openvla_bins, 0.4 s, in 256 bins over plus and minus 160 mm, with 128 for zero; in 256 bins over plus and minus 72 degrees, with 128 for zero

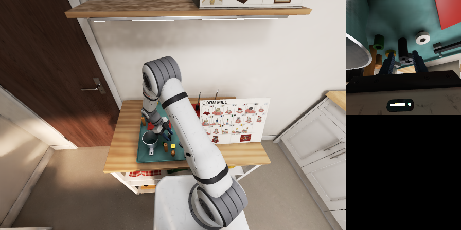R -22 136 835, 51 72 48, 43 -69 58, 40. Base. Head -2 50. Camera 1637, 0 -65 -76

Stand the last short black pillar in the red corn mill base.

128 128 128 128 128 128 1 128 128 128 128 128
